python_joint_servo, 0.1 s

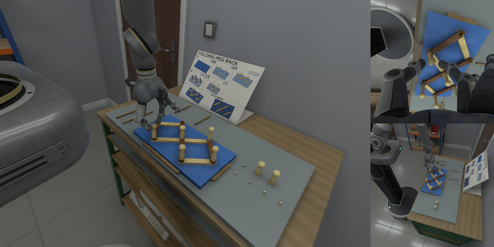R joints -7 38 9 131 -54 12 60, 455 95 122, 9 -2 -100, 100 3 9, 31, tips 0 -28 176, 30 124 158, 0 26 178, -30 114 166. Torso joints 925. Base. Camera 67 -306 493, 69 46 -56, 59 -80 6
arm.servo_j([-0.116, 0.657, 0.161, 2.291, -0.949, 0.213, 1.042])
arm.gripper.move(0.031)
arm.move_thumb(0.000, -0.028, 0.176)
arm.move_index(0.030, 0.124, 0.158)
arm.move_middle(0.000, 0.026, 0.178)
arm.move_ring(-0.030, 0.114, 0.166)
torso.move(0.925)
base.move(0.000, 0.000, 0.000)

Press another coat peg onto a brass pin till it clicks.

arm.servo_j([0.046, 0.618, 0.268, 2.299, -0.966, 0.285, 0.943])
arm.move_thumb(0.000, -0.029, 0.175)
arm.move_index(0.030, 0.124, 0.157)
arm.move_middle(0.000, 0.025, 0.177)
arm.move_ring(-0.030, 0.119, 0.161)
base.move(0.000, 0.000, -0.001)
